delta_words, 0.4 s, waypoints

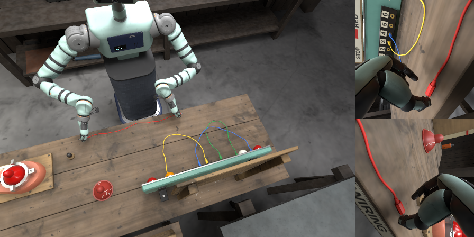R -454 1096 375, -46 87 -18, 30 -3 -95, 23, tips 13 14 105, 13 64 105, 6 37 63. L 88 1094 544, 49 86 12, -30 4 95, 24, tips 13 -14 105, 13 -64 105, 5 -37 62. Base. Camera 1128, 7 91 42, 100 -8 0

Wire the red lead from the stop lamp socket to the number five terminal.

R right 1 down 11 away 1 tipaway 0 close 8t500506500i500495500m499499499 L left 1 down 12 away 1 close 8t500494500i500505500m500500500 B500500500
